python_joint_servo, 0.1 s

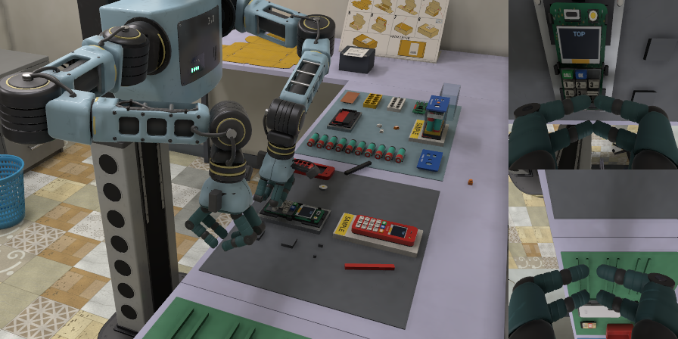R joints 78 91 -84 120 81 -88 29, 372 -418 927, 0 -12 -99, 100 0 0, 7, tips 19 -12 110, 19 12 109, -19 12 109, -19 -12 109. L joints 84 -6 -106 82 -87 74 -3, 344 -114 833, -12 0 -99, 0 -100 0, 2, tips 19 8 109, 19 -10 109, -19 -7 108, -19 7 108. Torso joints 690. Base. Camera 713 -1099 1492, -34 81 -48, 92 39 0
right.servo_j([1.367, 1.595, -1.472, 2.098, 1.413, -1.541, 0.510])
right.gripper.move(0.007)
right.move_thumb(0.019, -0.012, 0.110)
right.move_index(0.019, 0.012, 0.109)
right.move_middle(-0.019, 0.012, 0.109)
right.move_ring(-0.019, -0.012, 0.109)
left.servo_j([1.461, -0.111, -1.859, 1.424, -1.518, 1.284, -0.045])
left.gripper.move(0.002)
left.move_thumb(0.019, 0.008, 0.109)
left.move_index(0.019, -0.010, 0.109)
left.move_middle(-0.019, -0.007, 0.108)
left.move_ring(-0.019, 0.007, 0.108)
torso.move(0.690)
base.move(0.000, 0.000, 0.000)

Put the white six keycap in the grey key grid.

right.gripper.move(0.008)
right.move_thumb(0.019, -0.013, 0.109)
right.move_middle(-0.019, 0.011, 0.108)
left.servo_j([1.450, -0.120, -1.866, 1.408, -1.524, 1.277, -0.050])
left.gripper.move(0.000)
left.move_thumb(0.019, 0.006, 0.108)
left.move_index(0.019, -0.006, 0.107)
left.move_middle(-0.019, -0.006, 0.107)
left.move_ring(-0.019, 0.006, 0.108)
